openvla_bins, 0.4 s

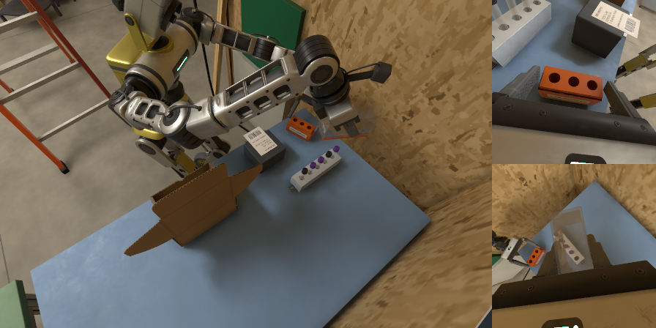R 235 -93 542, 58 36 73, 10 86 -50, 44. L 229 -168 952, -49 85 17, -80 -52 31, 110. Base. Camera 1656, -1 -50 -86

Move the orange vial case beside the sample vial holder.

128 128 128 128 128 128 78 133 111 106 129 126 123 255 128 128 128
